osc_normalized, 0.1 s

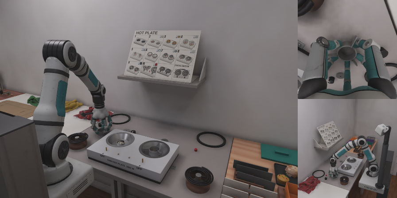R 526 135 28, 0 0 -100, 99 -11 0, 52, tips 0 -37 147, 32 -10 147, 20 27 147, -19 26 147, -33 -10 147. Base. Camera -315 -622 609, 84 43 -33, 45 -89 -1

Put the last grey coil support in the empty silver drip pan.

[0.000, -0.004, 0.036, 0.000, 0.000, 0.000, 0.57, 0.000, 0.032, -0.010, -0.043, 0.012, -0.018, -0.026, -0.037, -0.017, 0.029, -0.036, -0.018, 0.043, 0.015, -0.019, 0.000, 0.000, 0.000]
